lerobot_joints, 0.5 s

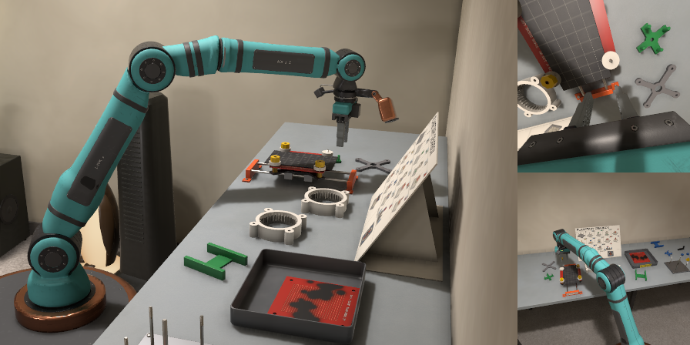R joints 3 25 71 0 85 31, 904 -40 125, -1 0 -100, 56 83 -1, 40. Base. Camera 226 -1702 687, 23 91 -35, 97 -24 2
{"j1.pos": 2.7, "j2.pos": 24.9, "j3.pos": 70.5, "j4.pos": -0.2, "j5.pos": 84.8, "j6.pos": 31.3, "grip.pos": 36, "forward.pos": 0.0, "left.pos": 0.0, "turn_left.pos": 0.0}

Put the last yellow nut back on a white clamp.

{"j1.pos": 4.4, "j2.pos": 36.7, "j3.pos": 51.8, "j4.pos": 0.1, "j5.pos": 91.0, "j6.pos": -38.9, "grip.pos": 36, "forward.pos": -0.3, "left.pos": 0.0, "turn_left.pos": 0.0}
